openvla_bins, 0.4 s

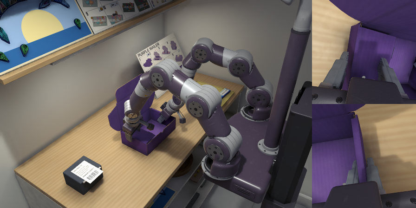R 30 83 1539, -40 51 76, 57 -51 64, 14. L -109 143 1363, -5 55 83, 55 -68 48, 58. Base. Camera 962, -3 -83 -56

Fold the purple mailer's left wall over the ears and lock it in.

128 128 128 128 128 128 13 129 134 135 104 111 151 149 128 128 128
